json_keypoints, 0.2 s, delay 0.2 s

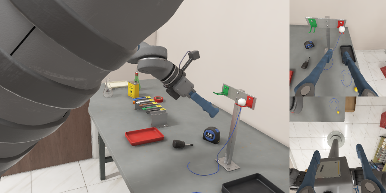R 327 -94 521, 0 0 -100, 6 -100 0, 124. L 705 8 276, 74 -24 -63, -31 -95 0, 36. Camera 155 -513 583, 48 80 -35, 87 -50 4
{"right": {"points": [326.9, -94.4, 641.3, 322.5, -22.3, 521.4, 331.3, -166.0, 521.2]}, "left": {"points": [616.4, 36.6, 351.3, 696.6, -18.7, 275.8, 713.9, 34.6, 276.0]}}

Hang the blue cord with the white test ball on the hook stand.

{"done": true}
